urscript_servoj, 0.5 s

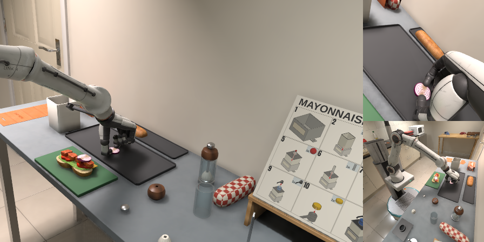R joints -23 23 100 4 24 -21, 664 297 3, 0 -1 -100, 87 49 0, 12, tips 24 42 155, 25 90 156, 9 62 100, -14 58 89, -30 56 80. Torso joints 376. Base. Camera 176 -710 632, 57 72 -40, 80 -59 8
servoj([-0.4038, 0.4061, 1.7396, 0.0780, 0.4156, -0.3709])
rq_move(232)
set_thumb([0.024, 0.042, 0.155])
set_index([0.025, 0.090, 0.156])
set_middle([0.009, 0.062, 0.100])
set_ring([-0.014, 0.058, 0.089])
set_little([-0.030, 0.056, 0.080])
set_torso([0.376])
set_base([0.000, 0.000, 0.0000])

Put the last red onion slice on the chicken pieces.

servoj([-0.4047, 0.3974, 1.7342, 0.0653, 0.4315, -0.3661])
rq_move(237)
set_thumb([0.024, 0.044, 0.155])
set_index([0.025, 0.088, 0.156])
set_middle([0.009, 0.062, 0.101])
set_little([-0.029, 0.056, 0.080])
